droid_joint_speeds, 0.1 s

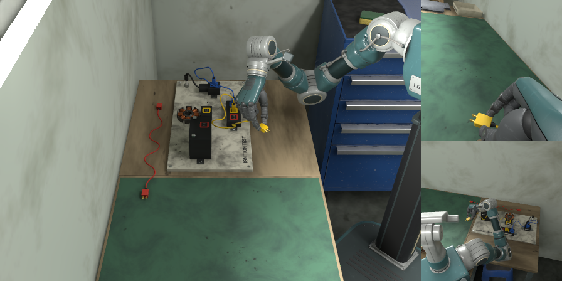R joints 7 35 30 119 67 -98 8, 442 -306 191, 1 40 -92, 99 11 6, 6, tips 16 31 125, 16 59 126, 7 45 62, -10 43 56, -22 42 51. Torso joints 739. Base. Camera 1327 432 1096, -52 -56 -65, -73 69 -1

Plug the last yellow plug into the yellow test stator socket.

[-0.23, 0.15, 0.23, 0.05, -0.03, 0.12, -0.64, 1.00, 0.000, 0.000, 0.000, 0.000, 0.000, 0.000, 0.000, 0.000, 0.000, 0.000, 0.000, 0.000, 0.000, 0.000, 0.000, 0.000, 0.000, 0.000, 0.00]
